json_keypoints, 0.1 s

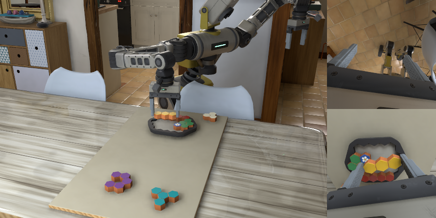R 312 -498 90, 0 0 -100, -71 -70 0, 85. L 352 265 249, 0 0 -100, 0 -100 0, 110. Base. Camera 1271 -1246 645, -72 56 -40, 61 79 -1
{"right": {"points": [312.2, -498.8, 209.9, 349.1, -461.3, 89.9, 274.5, -535.3, 89.9]}, "left": {"points": [351.7, 264.6, 369.1, 351.9, 199.7, 249.0, 351.7, 329.7, 249.1]}, "base": [0.0, 0.0, 0.000]}

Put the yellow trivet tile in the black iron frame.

{"right": {"points": [343.3, -497.6, 202.9, 382.3, -470.0, 83.0, 305.1, -525.6, 82.8]}, "left": {"points": [351.7, 264.7, 369.0, 351.9, 199.8, 249.0, 351.7, 329.8, 249.0]}}
